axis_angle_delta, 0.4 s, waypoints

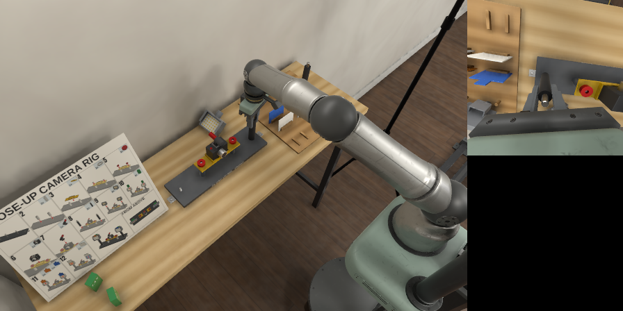R 645 72 107, 0 0 -100, -23 97 0, 24. Base. Camera 85 679 1060, 42 -39 -82, -67 -74 1

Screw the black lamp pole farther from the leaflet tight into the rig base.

position: -0.1 -0.1 -0.1; rotation: -0.48 0.44 -0.76 0.7; gripper: 3.9
base: 0.0 0.0 0.0
